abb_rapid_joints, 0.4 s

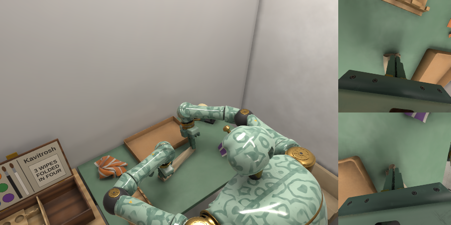R joints 102 15 -95 53 146 -123 -8, 593 -133 36, -34 1 -94, -94 0 34, 3. L joints 101 31 -92 107 103 -100 18, 542 104 38, 24 -1 -97, 97 1 24, 2. Torso joints 201. Base. Camera -163 510 1087, 64 -43 -64, -58 -81 -4
T_ROB_R: MoveAbsJ [102.1,14.7,-94.6,53.5,146.4,-122.7,-8.4], vmax, fine, tool0;
T_ROB_R: g_MoveTo 3.4;
T_ROB_L: MoveAbsJ [100.5,31.2,-91.7,107.0,102.7,-100.5,18.3], vmax, fine, tool0;
T_ROB_L: g_MoveTo 2.0;
Set_torso [201.2];
Set_base [0.0,0.0,0.0];

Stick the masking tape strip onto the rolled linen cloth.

T_ROB_R: MoveAbsJ [102.2,14.8,-94.6,53.6,146.7,-122.9,-8.2], vmax, fine, tool0;
T_ROB_R: g_MoveTo 20.4;
T_ROB_L: MoveAbsJ [100.6,31.6,-92.2,108.9,101.7,-100.6,19.9], vmax, fine, tool0;
T_ROB_L: g_MoveTo 13.7;
Set_base [0.1,0.0,0.0];
